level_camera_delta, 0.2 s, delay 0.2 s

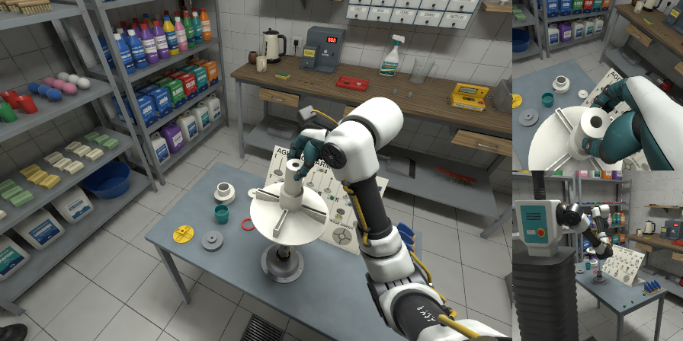R 93 388 437, -36 93 -3, -8 0 100, 35, tips 14 20 124, 24 70 125, 6 70 125, -10 43 56, -22 42 51. Base. Head -18 42. Camera 844, 0 67 74, 100 0 0

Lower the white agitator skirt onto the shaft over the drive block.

R500507500500500500485t502526493i498487497m500487495r499500501l500500500 B500500500
